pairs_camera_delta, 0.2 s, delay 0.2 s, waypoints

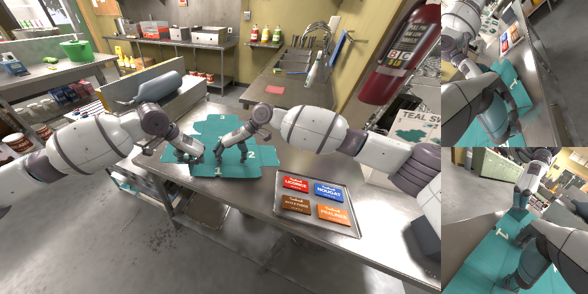R 48 57 727, -1 77 64, -100 -3 2, 81, tips 22 7 153, 30 108 155, 5 108 154. L -121 64 668, -13 55 83, -99 -10 -9, 0, tips 25 -39 134, 29 -59 133, 9 -56 79. Base. Head 0 42. Camera 550, 0 -74 -67

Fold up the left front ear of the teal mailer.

R: position x=+1 y=+8 z=+3 rotation rx=-0.4 ry=-0.2 rz=-0.1 grip=-1 thumb thumb_x=+0 thumb_y=+0 thumb_z=+0 index index_x=+0 index_y=+0 index_z=+0 middle middle_x=+1 middle_y=-1 middle_z=+0 | L: position x=+1 y=-33 z=+24 rotation rx=-15.8 ry=-0.8 rz=+0.5 thumb thumb_x=+2 thumb_y=-19 thumb_z=-10 index index_x=+3 index_y=+14 index_z=-10 middle middle_x=+0 middle_y=+1 middle_z=+1 | base forward=+0 left=+0 turn_left=+0.0 | head pan=+0.6 tilt=-0.1
